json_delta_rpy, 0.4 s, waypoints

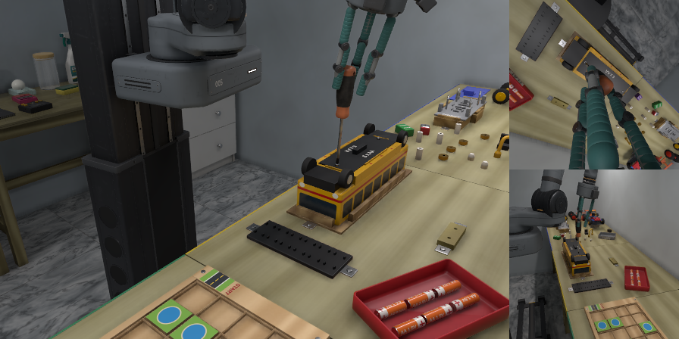R 387 79 278, -21 4 -98, -93 29 22, 37. Base. Camera 609 -688 461, -44 79 -42, 87 49 0

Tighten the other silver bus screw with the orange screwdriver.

{"arm": {"position": {"x": -6.8, "y": -8.4, "z": -4.0}, "rotation": {"roll": -0.4, "pitch": -0.5, "yaw": -52.5}, "grip": 0.00}, "base": {"forward": -0.1, "left": -0.1, "turn_left": 0.0}}
